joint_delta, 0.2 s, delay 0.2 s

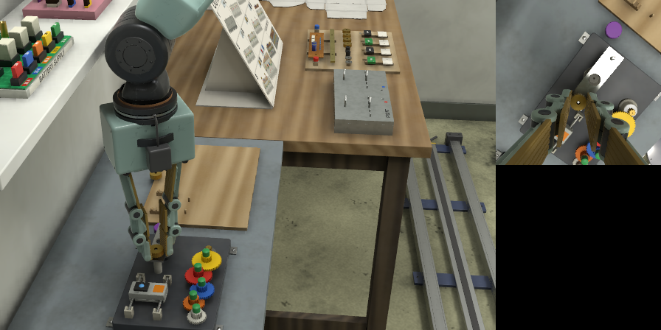R joints -3 36 106 0 37 63, 781 36 81, 2 0 -100, -87 -50 -2, 22. Torso joints 28. Base. Camera 542 870 759, 9 -84 -53, -99 -10 0

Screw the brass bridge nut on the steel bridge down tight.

R500501497500505884491 B500500500
